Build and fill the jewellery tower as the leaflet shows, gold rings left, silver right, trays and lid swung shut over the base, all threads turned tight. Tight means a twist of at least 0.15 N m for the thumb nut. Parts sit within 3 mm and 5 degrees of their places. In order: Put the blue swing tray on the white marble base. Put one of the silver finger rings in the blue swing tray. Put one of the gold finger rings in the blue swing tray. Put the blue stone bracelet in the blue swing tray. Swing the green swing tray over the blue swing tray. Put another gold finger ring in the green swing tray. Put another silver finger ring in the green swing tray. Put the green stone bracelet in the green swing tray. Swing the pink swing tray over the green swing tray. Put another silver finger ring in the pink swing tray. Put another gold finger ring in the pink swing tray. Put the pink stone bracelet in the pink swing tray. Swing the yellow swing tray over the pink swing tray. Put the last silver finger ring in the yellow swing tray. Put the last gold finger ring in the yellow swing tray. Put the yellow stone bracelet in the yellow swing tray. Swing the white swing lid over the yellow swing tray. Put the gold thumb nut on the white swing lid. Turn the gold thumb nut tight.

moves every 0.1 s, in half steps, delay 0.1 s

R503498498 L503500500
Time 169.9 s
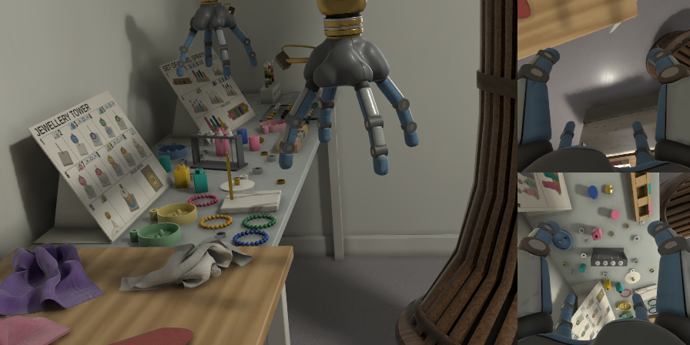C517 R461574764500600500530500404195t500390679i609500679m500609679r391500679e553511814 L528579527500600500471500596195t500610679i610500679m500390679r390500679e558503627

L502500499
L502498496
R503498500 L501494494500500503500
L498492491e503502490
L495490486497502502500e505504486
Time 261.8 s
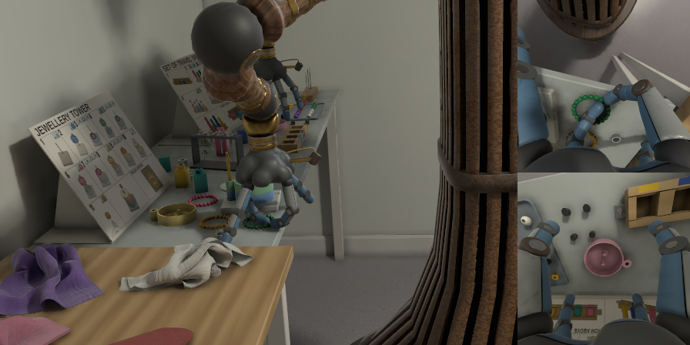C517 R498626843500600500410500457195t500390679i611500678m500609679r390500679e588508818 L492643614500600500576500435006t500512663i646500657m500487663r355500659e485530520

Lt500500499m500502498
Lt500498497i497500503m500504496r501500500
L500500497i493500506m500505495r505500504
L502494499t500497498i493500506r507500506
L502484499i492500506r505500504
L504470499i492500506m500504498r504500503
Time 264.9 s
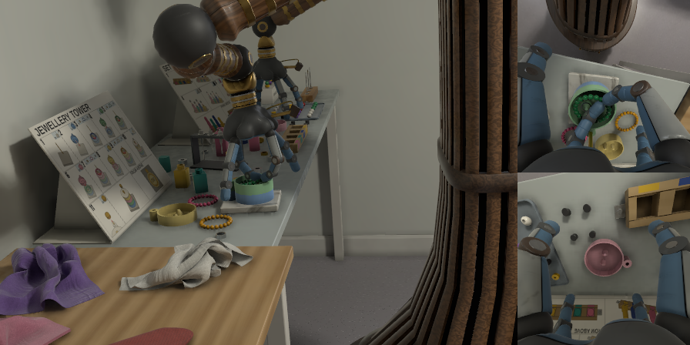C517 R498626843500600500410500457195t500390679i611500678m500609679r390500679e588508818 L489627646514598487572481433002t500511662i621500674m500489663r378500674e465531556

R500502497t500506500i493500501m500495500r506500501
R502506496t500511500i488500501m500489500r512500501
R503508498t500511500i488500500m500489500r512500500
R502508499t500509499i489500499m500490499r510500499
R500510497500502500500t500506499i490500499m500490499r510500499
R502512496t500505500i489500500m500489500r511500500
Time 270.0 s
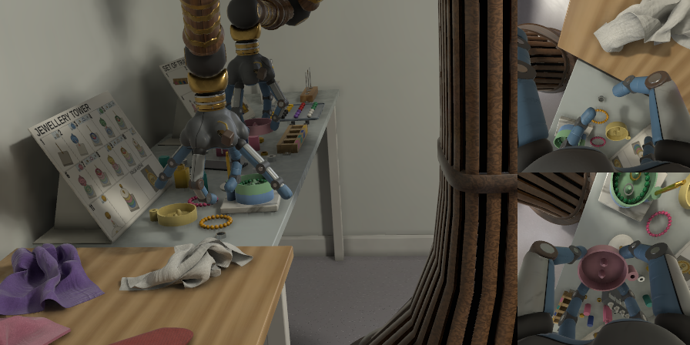C517 R486603690500600500413500549083t500446678i552499678m500549678r449499678e519540788 L469614586500600500454500411050t500534664i645500658m500465664r354500658e488478507

R492486380498520501500t500523492i461502483r540503482e417528395
R494490386498520501500e410486405 L503498500500502500500
R494496404500516503500e410448425
R496500425498512501500e434456440
R498504451498510501500e467486460
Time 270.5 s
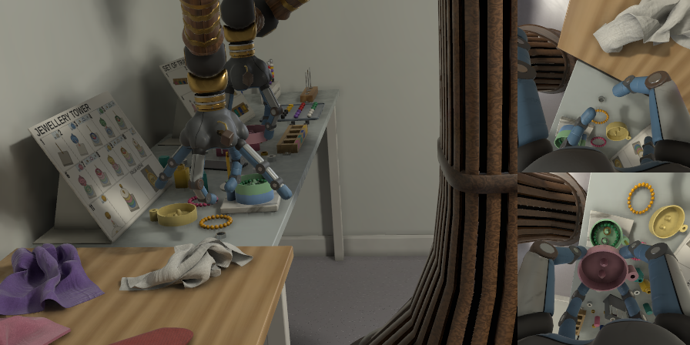C517 R484600657500600501424499565083t500446678i552499678m501549678r449499678e491539758 L469614585500600500453500411050t500534664i645500658m500465664r354500658e488478507

R499504473
R501502492
R501500502497500500500
hold
R501498502498500501500
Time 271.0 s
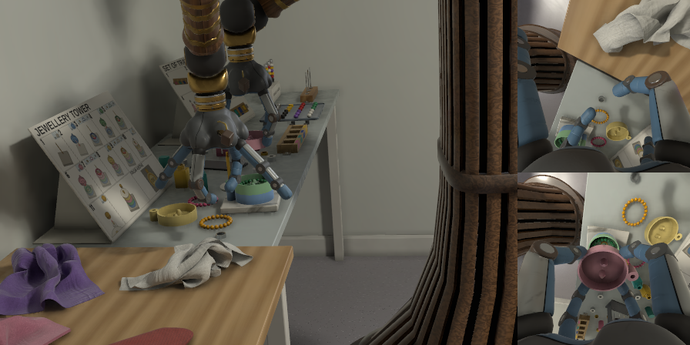C517 R483601651500600500427500568083t500446677i552499678m501549678r449499678e490539754 L469614585500600500453500411050t500534664i645500658m500465664r354500658e488478507

hold
hold
hold
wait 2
R502500503 L504498505
R504500505 L505498506
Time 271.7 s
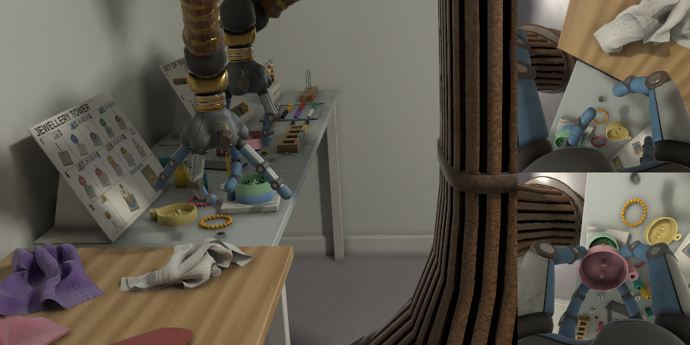C517 R483601651500600500427500568083t500446677i552499678m501549678r449499678e490539755 L469614585500600500454500411050t500534664i645500658m500465664r354500658e488478507

R504500505
hold
hold
R501508502
R501516504500498500500
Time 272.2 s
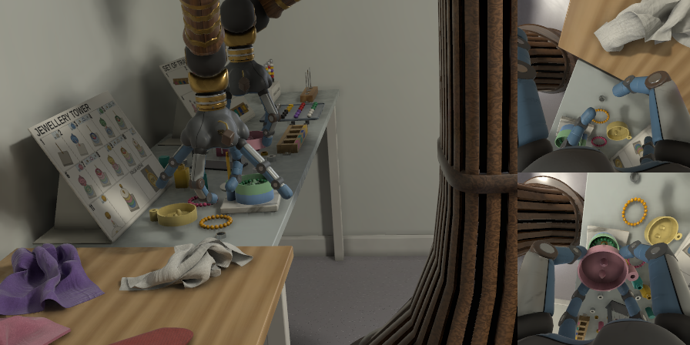C517 R483602652500600500426500568083t500446677i552499678m501549678r449499678e490540755 L470614586500600500453500411050t500534664i645500658m500465664r354500658e487478507

R501520504
R502524503
R502532503
R501540502e507512500
R503550500t500522493i460503483m499462483r539503483e509514498
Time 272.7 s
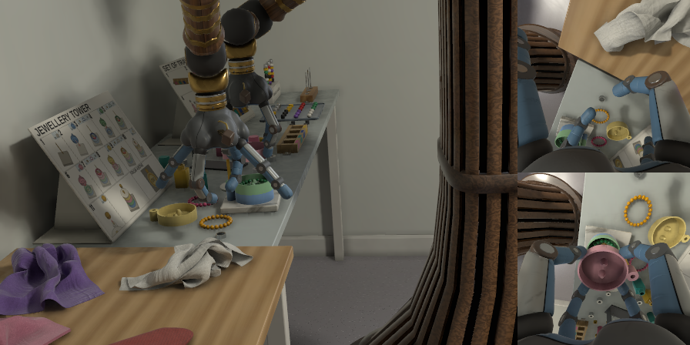C517 R483611652500600500426500567083t500446677i552499678m501549678r449499678e492543756 L470614586500600500453500411050t500534664i645500658m500465664r354500658e487478507

R504554502e512520499
R504542502
R502528503
R501516502
R501510502
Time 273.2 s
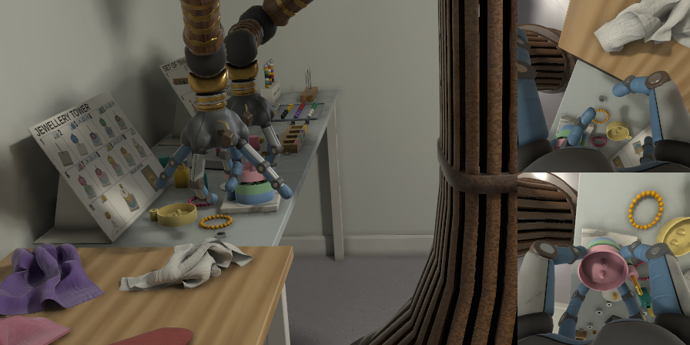C517 R483621652500600500426500567084t500446678i552499678m500549678r449499678e494547755 L470614586500600500454500411050t500534664i645500658m500465664r354500658e487478507

R501506502
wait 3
Rt500511497i479502494m500480494r521502494
Rt500501500i499500500m500499500r501500500
Rt500499500i501500500m500501500r499500500
R504500502t500499500i501500500m500501500r499500500
Rt500498500i501500500m500501500r499500500
Rt500498500i502500500m500502500r498500500
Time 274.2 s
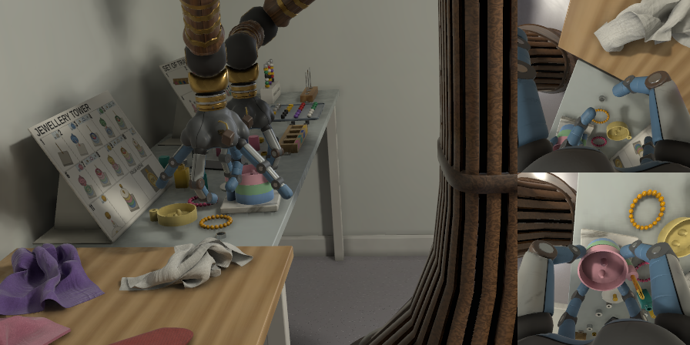C517 R483622652500600500426500567088t500444678i555499679m500551679r447499679e495548755 L470614586500600500453500411050t500534664i645500658m500465664r354500658e487478507

R501500502t500497500i503500500m500503500r497500500
Rt500499500
Ri503500500m500506500r496500500
Rr496501500
Rt500500501i502501500r497501500
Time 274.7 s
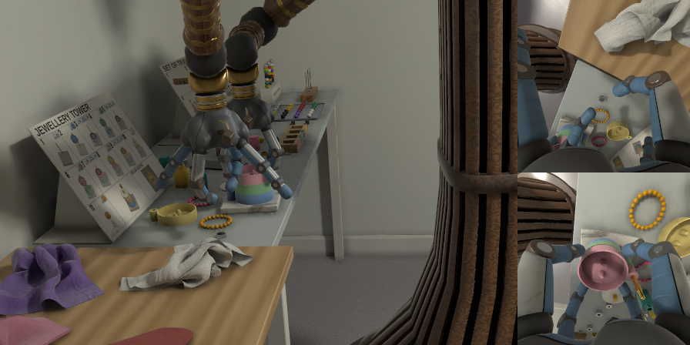C517 R483622652500600500426500567097t500441678i558499679m500558679r442499679e495548755 L470614586500600500453500411050t500534664i645500658m500465664r354500658e487478507

Rt500499501m500502500
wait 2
Rt500497501i505500501m500503501r495500501
Rt500485503i523500503m500515503r480500502
Rt500471503i554500498m500532503r448500498
Rt500463501i570500485m500542500r429500485
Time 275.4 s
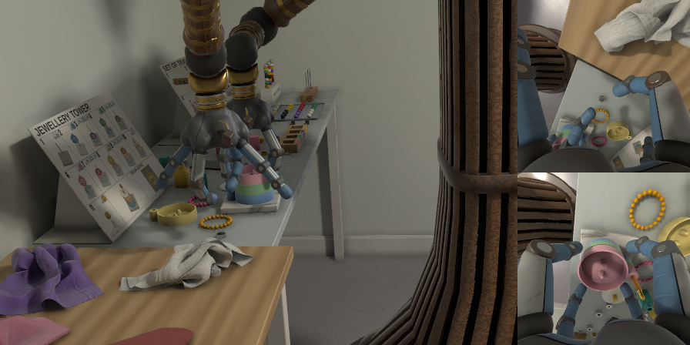C517 R483622652500600500426500567131t500424682i585500682m500575682r417500682e495548755 L470614586500600500453500411050t500534664i645500658m500465664r354500658e487478507

Rt500467497i559500477m500535497r439500477
Ri527500485r473500486
Rt500490498i513500490r492500493
Rt500496499i508500494r494500495
Rr493500494
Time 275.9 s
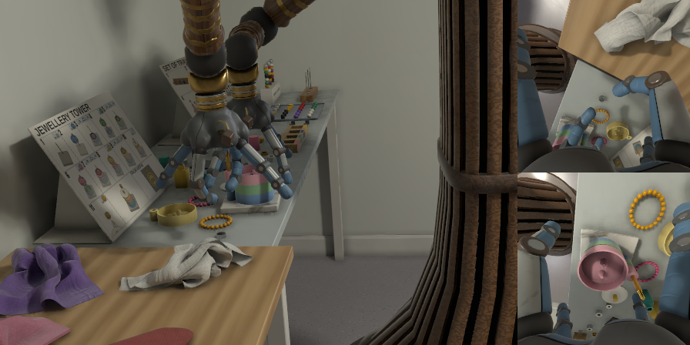C517 R483622652500600500426500567195t500390679i642500661m500609679r366500667e495548755 L470614586500600500453500411050t500534664i645500658m500465664r354500658e487478507

R501496502t500506500m500498500r489500491 L502500503
R502482503t500513500m500493500 L498514514
R502462509500498500500t500512500m500489500 L495530529
R499442526500492500500t500509499m500490499e491464524 L490552553
R498430547500486500500t500505499m500490499e496448544 L488572570
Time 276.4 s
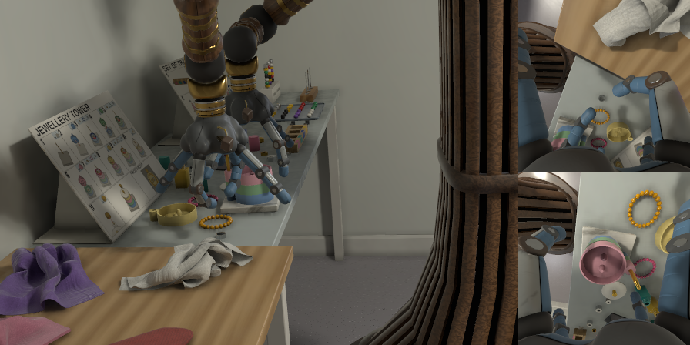C517 R483617653500600500425500566177t500403679i645500659m500600680r355500658e495546756 L468619590500600500454500411050t500534664i645500658m500465664r354500658e485482509

R494440578500478500500t500504500m500490500e513444570 L488574570
R493458606500472500500t500505500m500489500e537442595 L489566558
R493472619502468499500t500507500m500488500e552442604 L496548538
R494478620502466499500t500508500m500489500e562442601 L502530519
R491482620502466499500t500508500m500488500e568444592 L502514506
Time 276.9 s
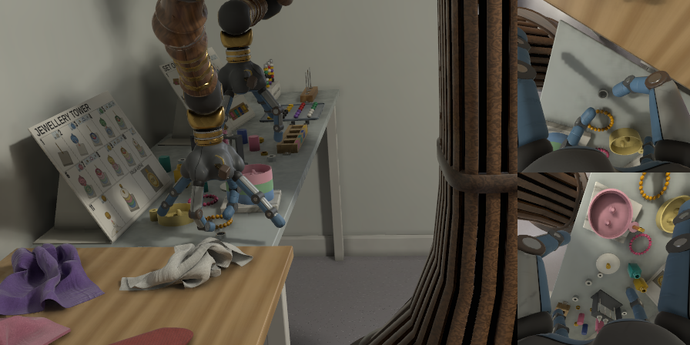C517 R480604678499600500411499546151t500412679i645500659m500583679r354500658e501531777 L465636604501600499454500411050t500534664i645500658m500465664r354500658e474502522

R491484620502466499500t500507500m500488500e572438588 L500504500
R489486621502466499500t500507500m500488500
R489484621502466499500t500508500m500488500
R491484620502466499500t500508500m500488500e581444564
R491484620500466500500t500508500m500488500e577440552
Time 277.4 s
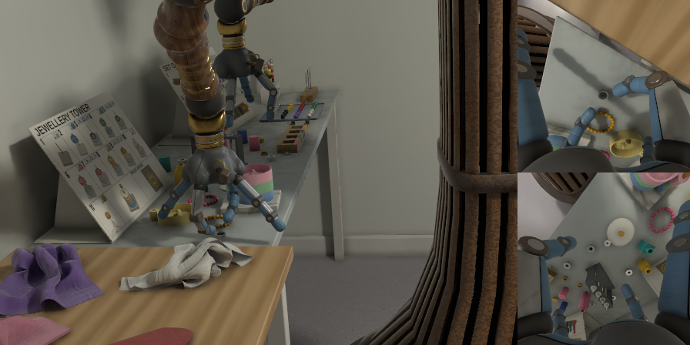C517 R477600711500600500401500514121t500424679i644500659m500565679r354500658e522516801 L465638605500600500453500411050t500534664i645500658m500465664r354500658e474504523

R491484620500466500500t500510500m500488500e578442546
R491484620502466499500t500512500m500488500e575450539
R490486618503466500500t500512500m500487496e569454531
R490492618501466502500t500512500m500487491e567462525
R491514610500470500500t500512500m500489490e552482516
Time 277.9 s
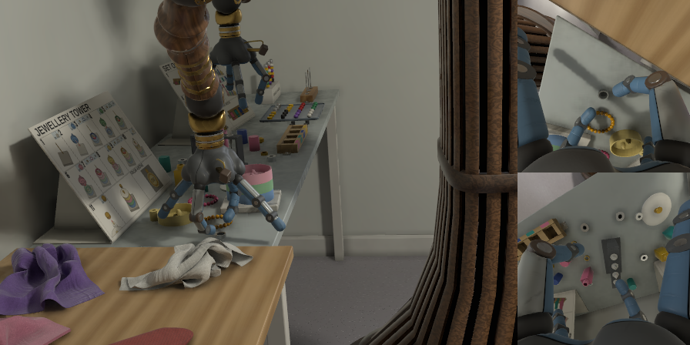C517 R474596744500600500402500481085t500441679i644500659m500546677r354500658e544501814 L465638605500600500454500411050t500534664i645500658m500465664r354500658e474504523

R493538596502474499500t500512499e534500509
R495572566503480500500t500512494m500496494e516534501
R496602538501488502500t500511489m500497495e501556494 L502500499
R499614516501494502500t500508492e489568488
R502612503t500504494e486570485
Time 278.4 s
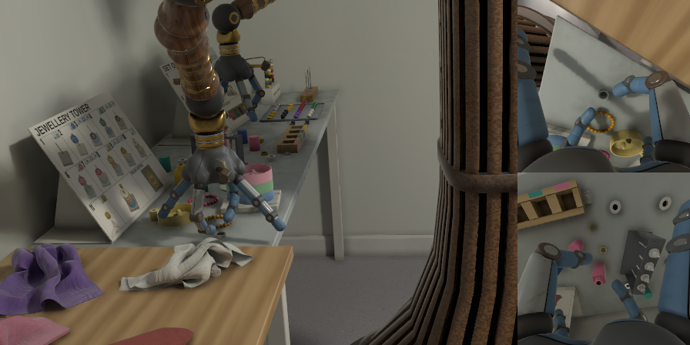C517 R471618764500600499408500462053t500462669i644500659m500535664r354500658e554508816 L465638605500600500454500411050t500534664i645500658m500465664r354500658e474504523

R502598496t500504497m500499500e482564483
R502578496t500501500i499500501m500496498r502500502e483548485
R504554495t500500499i502500498m500501500r500501500e489536488
R502532496t500500499i502500498m500500499
R502514496m500502501r499500499
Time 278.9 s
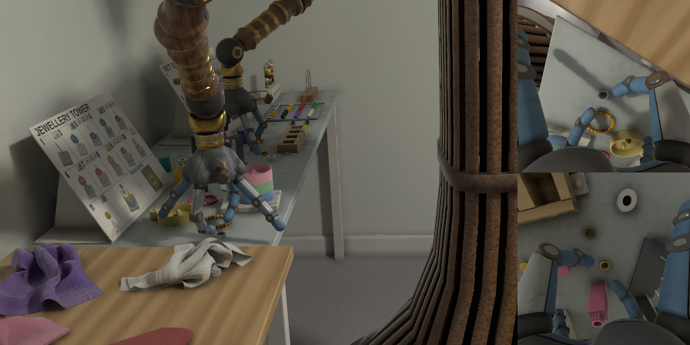C517 R472637764500600500408500462050t500464666i644500659m500534663r355500658e552520813 L465638605500600500453500411050t500534664i645500658m500465664r354500658e474504523

Rt500501499
Rt500501498i503500497
R502498499
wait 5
R501498494 L502500496
L501500494
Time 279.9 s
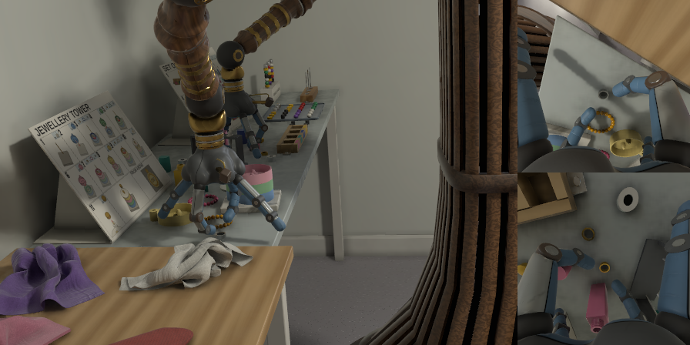C517 R472638764500600500408500462049t500466664i644500660m500534664r355500659e551520812 L465638605500600500453500411050t500534664i645500658m500465664r354500658e474504523

hold
hold
hold
L503508500t500495499m500505499
L503518500t500490499m500511499
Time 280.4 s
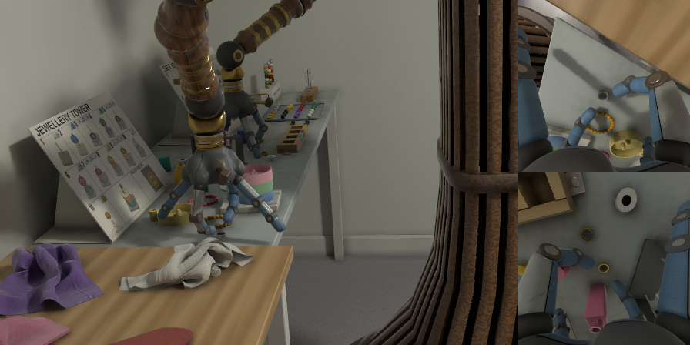C517 R472638763500600500408500462049t500466664i644500660m500534664r355500659e551520812 L465638604500600500454500411049t500534664i645500658m500465664r354500658e474504522

L503522500t500489499m500511499
L503520500m500512499e508530497
L502514499t500496499e516536488
Lt500494500e514528489
L502502499t500495500m500505500
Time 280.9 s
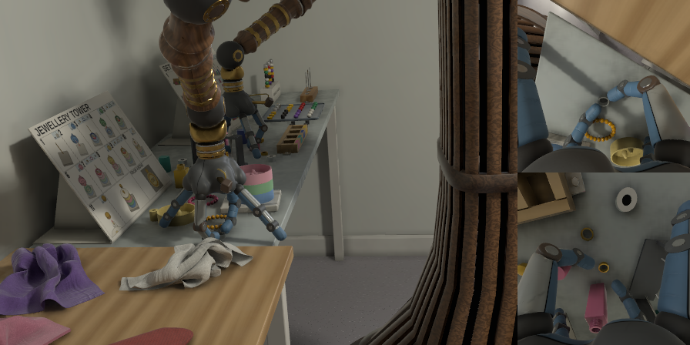C517 R472638764500600500408500462049t500466664i644500660m500534664r355500659e551520812 L465643605500600500453500411022t500522663i645500658m500480663r354500658e476510522

Lt500495500
Lt500499498i499500501m500503498r501500501
Lt500498497i492500506m500505496r506500505
L502500499r508500506
L502496499t500496498i492500506m500505497r508500506
L503488500501498502500i492500506m500505498r508500506
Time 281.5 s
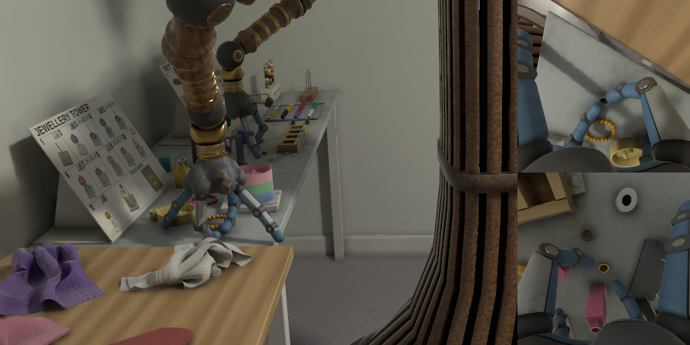C517 R472638764500600500408500462049t500466664i644500660m500534664r355500659e551520812 L465643605500600500454500411016t500518662i639500663m500483662r359500662e477512521

L510472503501494502500i492500505r508500505
L517458509500486500500i492500505r508500505
L537442529500470500500i492500505r508500505
L555434546500452500500
L563434560500440500500i494500504r505500503
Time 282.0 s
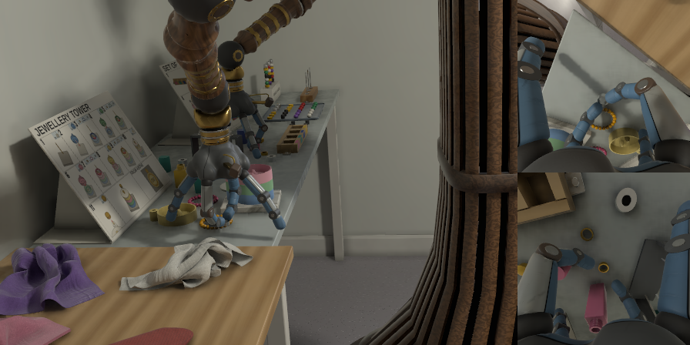C517 R472638763500600500408500462049t500466664i644500660m500534664r355500659e551520812 L469634608500600500465500406014t500517663i628500670m500484663r371500670e478510519

L562440571500432500500i495500503r505500503e492548526
L554444577500428500500e486556541
L546446580499426498500e483564553
L536450583500426497500e481566565
L524454587500426500500
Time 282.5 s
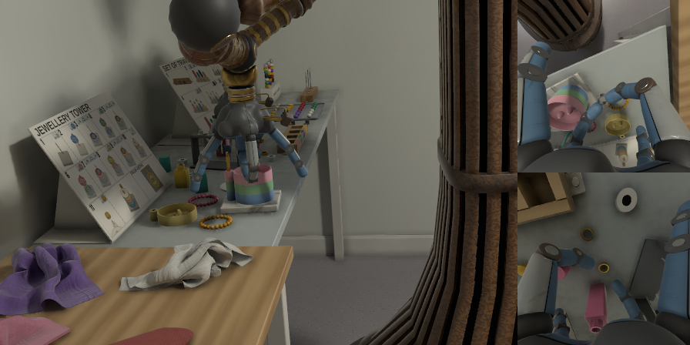C517 R472638764500600500408500462049t500466664i644500660m500534664r355500659e551520812 L484618627500600500528500404014t500517662i621500674m500484663r378500674e476523526

L511462590500426500500
L501476590500428500500
L493508573500440500500e493556573
L493536553501456502500e503548553
L493540530501474502500t500498499m499505496r501500501e507536530
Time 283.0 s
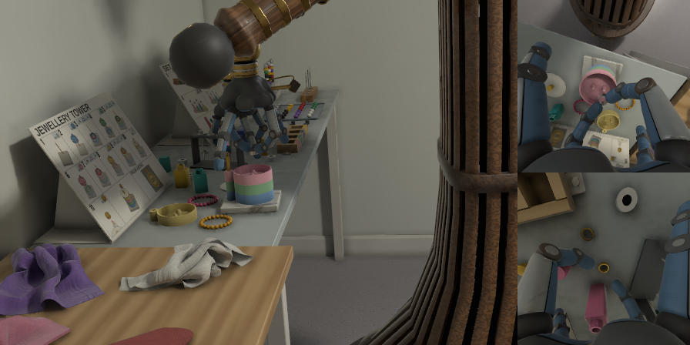C517 R472638764500600500408500462049t500466664i644500660m500534664r355500659e551520812 L485611650501600499581499441014t500517662i621500675m500483663r378500674e472540547

L498530514503488500500e507522512
L501516504503496500500
L502504499501498502500
hold
hold
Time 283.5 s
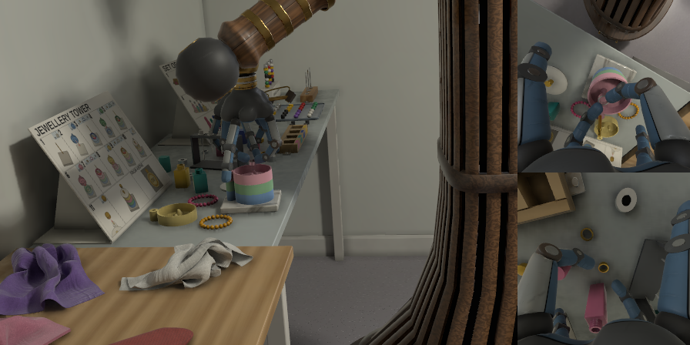C517 R472638763500600500408500462049t500466664i644500660m500534664r355500659e551520812 L484617655500600500588500453014t500518663i621500675m500484662r379500675e473546551

hold
R502508499t500502499i502500498m500498499 L500508497
R502516499t500508499m500492499 L499516496
R500520497t500511499m500489499 L500518497
R500518497i503500497m500488499 L502514499
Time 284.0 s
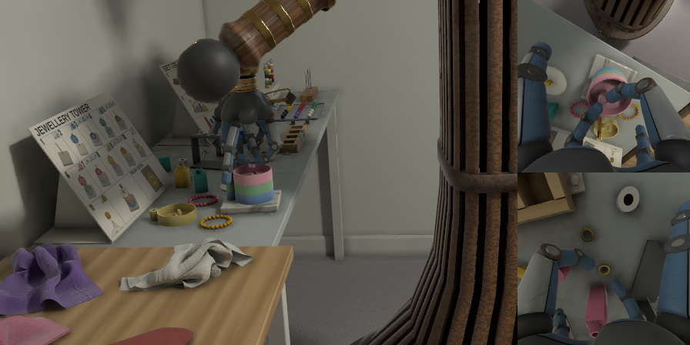C517 R472640764500600500408500462044t500469663i643500661m500532663r355500659e551521812 L484619655500600500588500453014t500518663i621500675m500484662r379500675e474546551

R502512499m500488500 L502510499
R502504499t500506500m500495500
R502500499m500495500 L502502499
Rt500505500
Rt500500499m500497498r499500499
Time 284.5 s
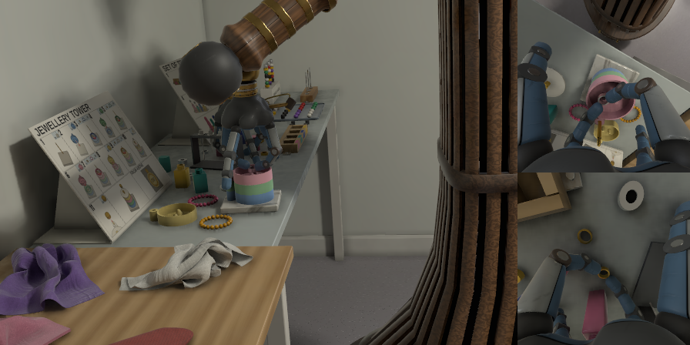C517 R471643764500600500408500462018t500481663i642500661m500518663r355500659e551524811 L484622655500600500588500453014t500518663i621500675m500484662r379500675e474547551

Rt500502498i501500499m500495496r502500501
Ri497500503m500494496r506500505 Lm500503498
Rt500503498i495500504r507500506 L500498497500498500500t500499499m500501499
Ri494500504m500496498r505500504 L502498496500496500500t500501500m500499500
R503494498i495500504r503500502 Lt500502500
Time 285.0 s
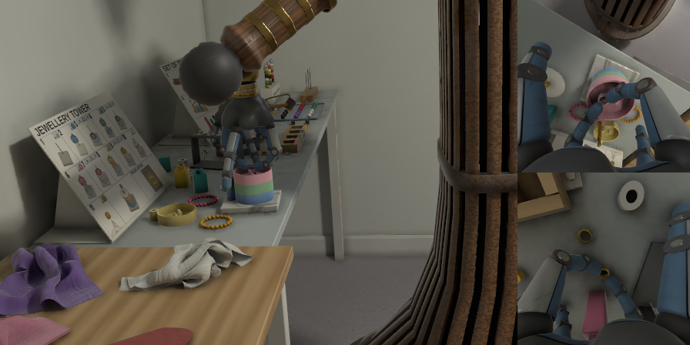C517 R471643764500600500408500462015t500481662i638500664m500516662r363500665e551523811 L484622655500600500589500453014t500518663i621500675m500484662r379500675e475547551

R503488498i494500504r503500502 L502498499t500503500m500497500
R500474497i494500504 L502496499t500506500i511500494m500492501r489500493
R499454496i497500502r504500502 L502490499t500509500i516500490m500489501r484500490
R502426489i496500502r504500503e498456511 L500476497i516500489r484500489
R504404479r505500503e494442512 L499458496i514500490r487500491
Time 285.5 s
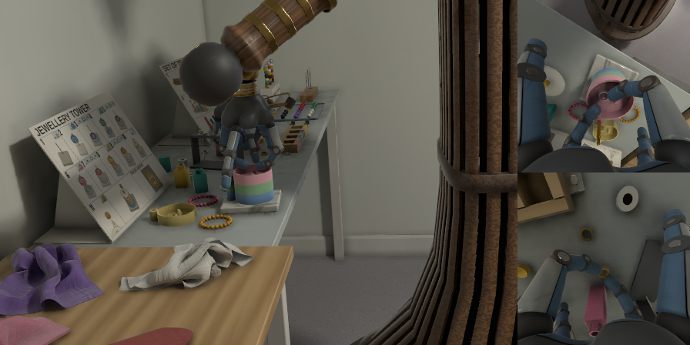C517 R471635763500600500408500462014t500482662i630500670m500516662r369500669e552518813 L484620655500600500589500455032t500526663i633500668m500475663r367500668e474547551

R505394461 L494436492500498500500i510500492r490500492
R507398440500502500500i496500502r501500500 L481422485500496500500m500499500
R509418416499504498500i495500502r502500501 L458432472500492500500i503500497r496500497e489462473
R510440394i495500502r503500502 L436454458500488500500e497462460
R511462379500502497500 L416486446500486500500i501500499e510474450
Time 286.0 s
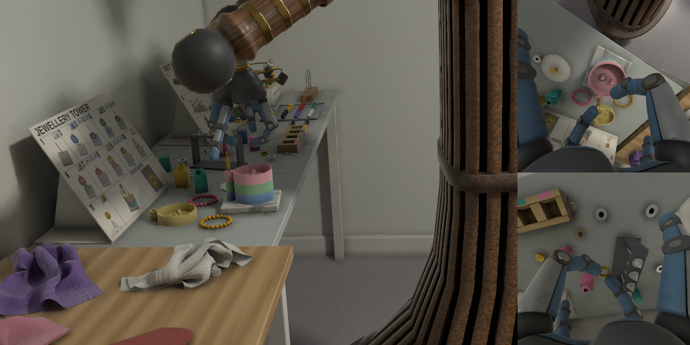C517 R473611748499600500407499464014t500482662i623500674m500516662r373500672e546508813 L477604650500600500591500459037t500529663i645500658m500472663r354500658e472538545

R511478376502504499500 L406508439500484500500e518486448
R511484373 L402520437500482500500e522492453
R514486373497502500500 L404522437500482500500e520494460
R514488376497502500500 L406522439500482500500e516494468
R514488376500504500500 L406522439500482503500e513494475
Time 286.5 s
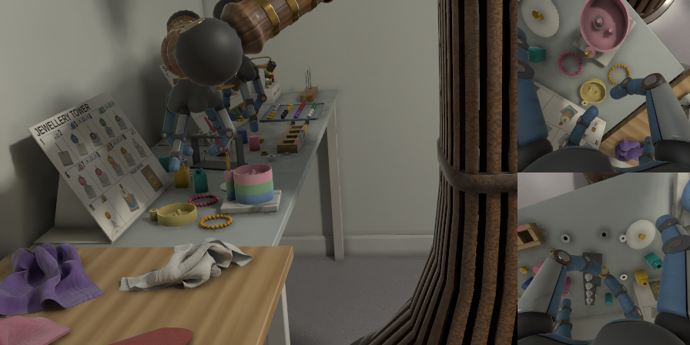C517 R476605718500600500406500466014t500482662i621500674m500516662r376500674e528512805 L453607636501600500596499472037t500529663i646500657m500472663r354500658e477536534

R513488375500504500500 L407522440500482503500e509494483
R513490375 L411522442500484503500e506498488
R512488378500502500500 L425518451500486503500e502500496
R514488376498504501500 L441512462500488503500e500498500
R514490376 L462506476500492503500
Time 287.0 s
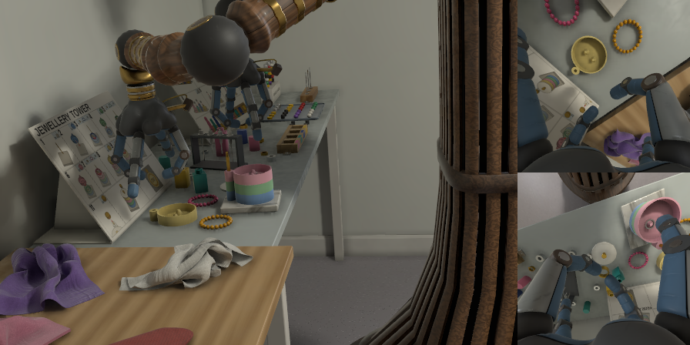C517 R479603684500600501405500469014t500482662i621500674m500516662r376500674e503521784 L429613620501600500599499487037t500529663i646500657m500472663r354500658e479535529

R516498379497502500500e429526393 L479504486
R514518389499502498500e442530398
R511542406500502500500e461538409 L499498498
R507558437498502501500e484540439
R506562468e500536470
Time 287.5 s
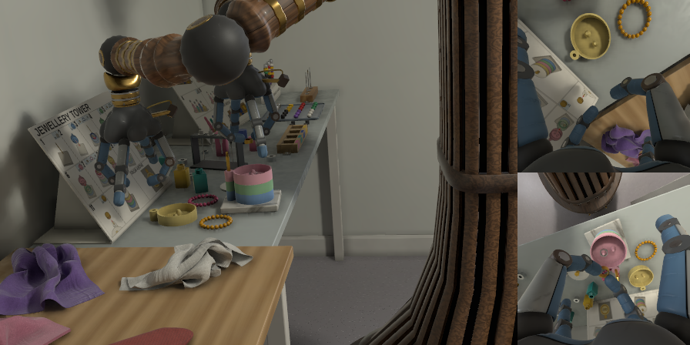C517 R483606653501600501404501472014t500482662i621500674m500516662r376500674e486529756 L423614616500600500600500491038t500529663i646500657m500472663r354500658e480534529

R503550490
R502532499
R503514500
hold
hold
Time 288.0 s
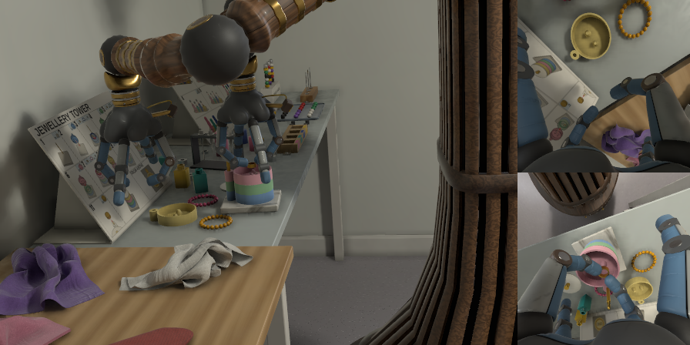C517 R483617648501600500404501472014t500482662i621500674m500516662r376500674e486536751 L423614616500600500600500491038t500529663i646500657m500472663r354500658e480535529

hold
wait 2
L504498502
R502498503 L504498505
hold
R502500503t500503498m499497499r499500499
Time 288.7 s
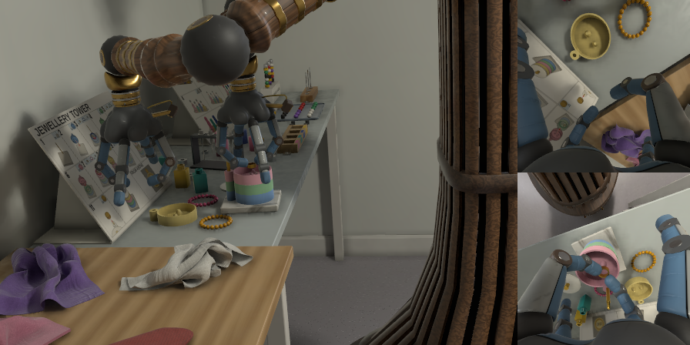C517 R483617648500600500404500472014t500482662i621500674m500516662r376500674e486536751 L423614616500600500600500491038t500529663i646500657m500472663r354500658e480535529

hold
hold
R501508502m500496497r502500501
R501516504
R501518504
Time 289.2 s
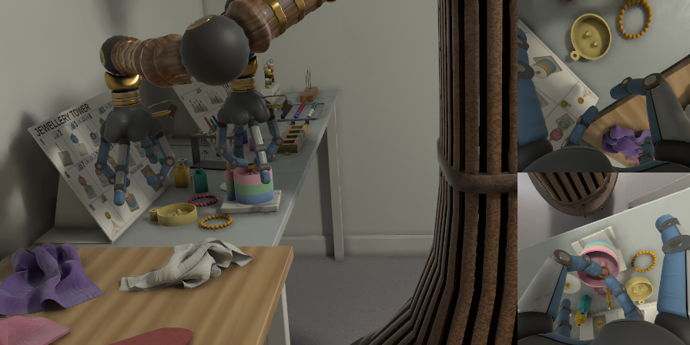C517 R483618648500600500404500472014t500482662i621500674m500516663r375500673e486536751 L423614617500600500600500491038t500529663i646500657m500472663r354500658e479535529

R501514502
R501508502
R501504502
hold
R503500500
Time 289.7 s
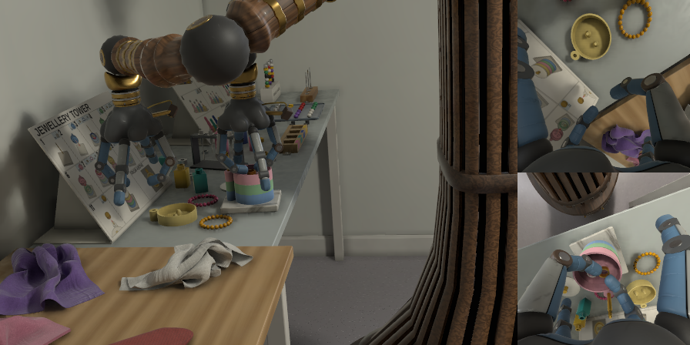C517 R483622649500600500404500472014t500482662i621500674m500516663r377500674e487538752 L423614617500600500600500491038t500529663i646500657m500472663r354500658e479535529

hold
hold
R502498503500498500500t500502499m500496498r501500500
R502498503500496500500t500501499m500499499
Rt500499500m500501500r499500500
Rt500498500m500502500r499500500
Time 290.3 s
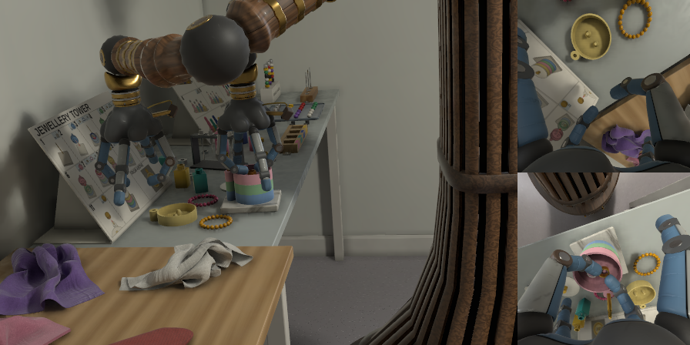C517 R483622649500600500404500471014t500482662i621500674m500516663r378500674e487538752 L423614617500600500600500491038t500529663i646500657m500472663r354500658e479535529

R503496500t500497500m500503500
R503490500t500493500i511500494m500508500r490500494
R501474502t500488501i518500489m500513500r485500490
R501456504500498500500t500487503i519500488m500515502r486500490e490474507
R498430514500496500500t500491502i513500491r488500491e488458514
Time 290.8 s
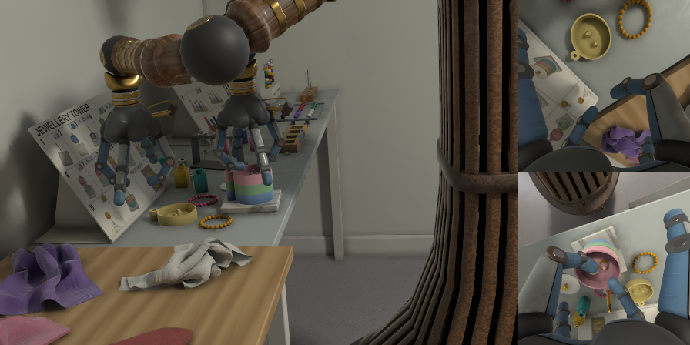C517 R483618649500600500404500470035t500472663i634500667m500526663r366500667e487537752 L423614617500600500600500491038t500529663i646500657m500472663r354500658e479535529

R495412526500492500500t500496501i508500494m500506501r491500493e492448529
R487418555500484500500i504500496r494500495e506442554
R480440583500474500500r497500497e523442580 L504498505500498500500
R473470606500468500500i503500497e542448594 L510504520500494500500
R470494616502464499500i503500497r497500497e553456596 L519514538500488500500
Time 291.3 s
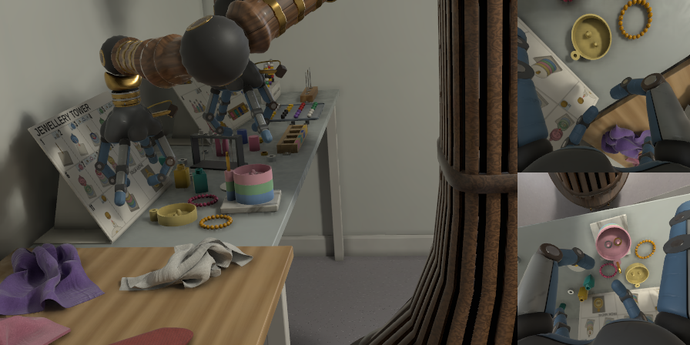C517 R479599662500600499410499455049t500465664i642500661m500535664r357500660e487523764 L423614617500600500600500492038t500529663i646500657m500472663r354500658e479535529

R468506620502464499500i503500497r496500496e559462588 L531526564500478500500
R470510619500464500500i503500497e564460584 L541538584500470500500
R468510620500464500500i503500497r495500496 L548544596498468501500
R470510619502464499500i503500497 L550546602498466501500e489548578
R469508617501464502500r497500497 L550546602501464502500e493546580
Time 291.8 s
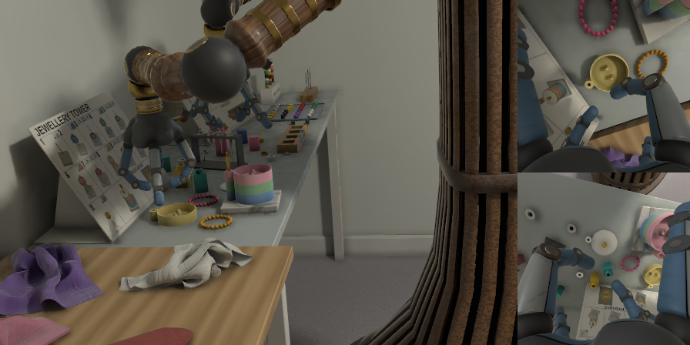C517 R469602698500600499434500425050t500465664i640500663m500535664r354500658e508509792 L434625641500600500598500520038t500529663i646500657m500472663r354500658e476547546

R467510615501464502500i503500497 L548544596501466502500e499546578
R469510614500464500500i507500494 L541542580501472502500e503542570
R470510616502462499500i507500494 L532538561501480502500e505534556
R470510616503462500500i508500493 L521530537501486502500
R469508614501464502500i503500497 L512520519
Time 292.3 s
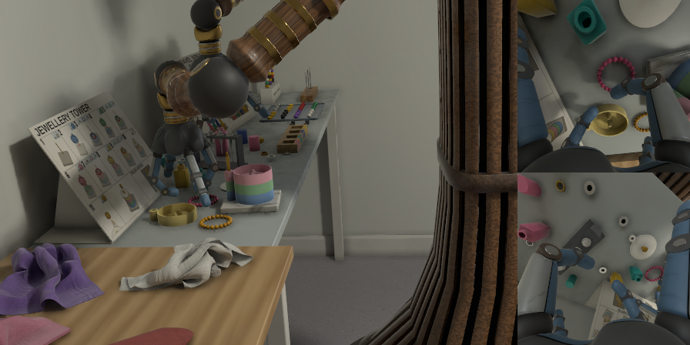C517 R459605730501600500464500407050t500465664i645500658m500535664r354500657e524501805 L443636661500600499590500543038t500529663i646500657m500472663r354500658e477557563

R469508614501464502500e540482522 L504510505503498500500
R469510614501464502500e529486515 L503502500
R467512615501464502500e524492512
R469518611501464502500e519504508
R471534607501466502500e510518503
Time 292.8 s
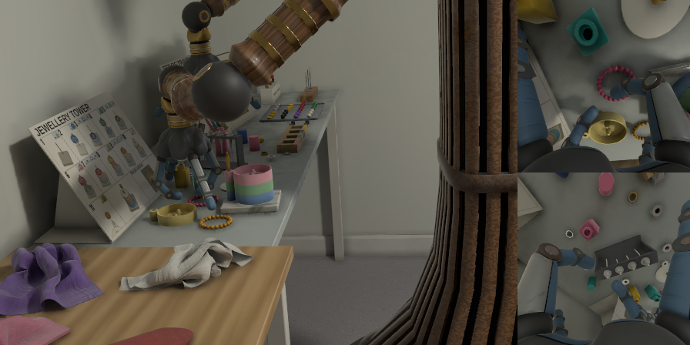C517 R450609762501600499498499400050t500465664i646500657m500535664r354500657e534498810 L443638662500600500590500544038t500529663i646500657m500472663r354500658e478558563

R472554599501468502500e500532497
R478574580501474502500
R485588557502482503500
R493588530504490502500
R498574514504494502500e481548482
